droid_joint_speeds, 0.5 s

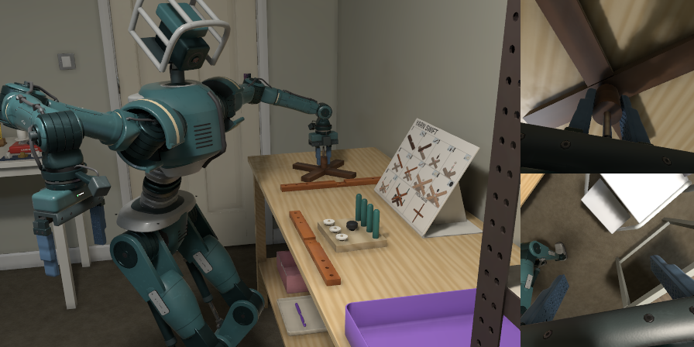R joints 44 123 -53 84 113 -89 -32, 196 -670 275, 0 0 -100, 0 -100 0, 110. L joints 89 96 -110 69 98 -70 96, 275 693 49, 1 0 -100, 82 57 1, 31. Torso joints 366. Base. Camera 781 -1296 659, -35 89 -31, 93 36 -3

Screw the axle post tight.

[0.02, -0.01, -0.01, 0.00, -0.01, 0.00, 0.00, 0.00, 0.12, -0.01, -0.11, -0.01, -0.01, -0.02, -2.17, 1.00, 0.002, 0.000, 0.000, 0.000]
